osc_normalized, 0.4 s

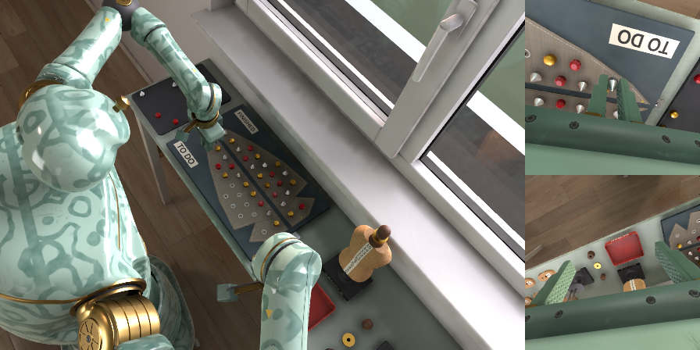R 342 -298 1094, 0 0 -100, 0 100 0, 110. L 414 218 849, 0 2 -100, -18 98 2, 14. Base. Camera 202 -416 1847, 27 42 -87, 90 -44 7

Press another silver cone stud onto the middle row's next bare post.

[0.000, 0.000, 0.000, 0.000, 0.000, 0.000, -1.00, 0.101, -0.565, -0.040, 0.000, -0.004, 0.000, 1.00, 0.000, 0.000, 0.000]
